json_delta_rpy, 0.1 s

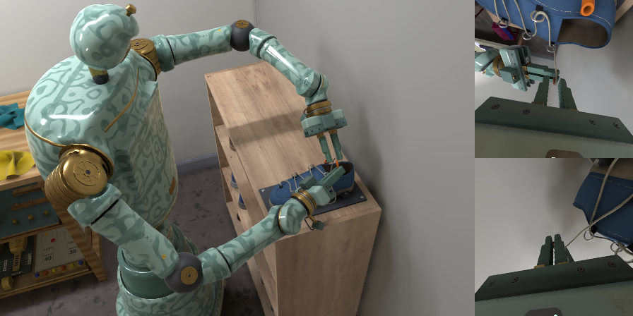R 625 25 150, 66 74 12, -50 55 -67, 5. L 612 56 175, 32 -69 -65, 91 41 1, 19. Base. Camera 534 -793 1016, -16 69 -70, 99 13 -9

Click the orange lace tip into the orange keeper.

{"right": {"grip": 0.00}, "left": {"position": {"x": 1.7, "y": -2.3, "z": -2.5}}}
